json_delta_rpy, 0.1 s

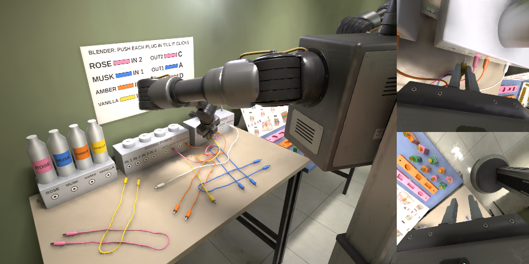R 374 -169 248, 0 0 -100, -100 -2 0, 26. L 590 282 54, 48 -17 -86, 43 -81 41, 12. Camera -394 519 590, 88 -16 -45, -19 -98 -2

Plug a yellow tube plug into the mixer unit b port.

{"left": {"grip": 0.00}}
